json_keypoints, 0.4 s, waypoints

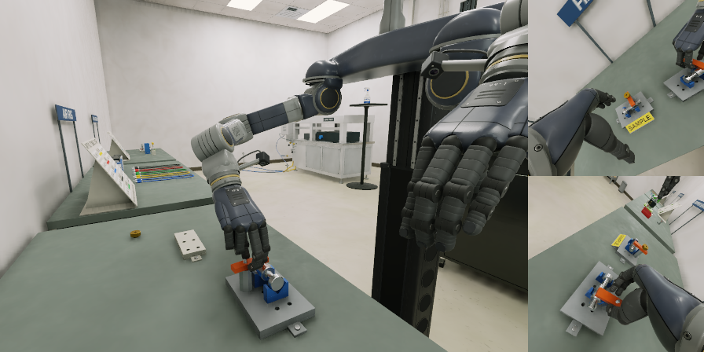R 483 88 927, -3 -1 -100, -6 100 -1, 23, tips 15 27 124, 24 65 125, 7 65 125, -10 43 56, -22 42 51. L 374 359 1078, 0 0 -100, -100 0 0, 96, tips 15 12 123, 21 -106 124, 4 -106 125, -13 -107 122, -28 -104 102. Base. Camera 660 497 1178, -44 -87 -21, -89 46 -2
{"right": {"points": [486.1, 88.4, 1047.1, 484.4, 66.1, 927.3, 481.6, 109.0, 927.0], "thumb": [15.0, 27.3, 124.2], "index": [23.5, 65.1, 125.3], "middle": [6.6, 65.5, 125.1], "ring": [-9.8, 43.0, 56.2], "little": [-22.1, 41.8, 51.0]}, "left": {"points": [374.3, 358.9, 1197.6, 316.0, 358.6, 1077.7, 432.0, 358.7, 1077.4], "thumb": [15.1, 12.0, 123.1], "index": [21.1, -105.7, 124.2], "middle": [4.0, -106.2, 125.3], "ring": [-12.5, -106.9, 121.5], "little": [-28.1, -104.4, 102.2]}, "base": [0.0, 0.0, 0.000]}

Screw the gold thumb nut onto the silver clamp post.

{"right": {"points": [498.8, 62.0, 1076.4, 495.5, 33.0, 956.7, 495.8, 89.5, 956.3], "thumb": [15.0, 21.1, 124.2], "index": [23.5, 72.6, 125.3], "middle": [6.6, 72.9, 125.1], "ring": [-9.7, 41.5, 63.5], "little": [-21.7, 40.8, 57.7]}, "base": [0.0, 0.1, 0.000]}
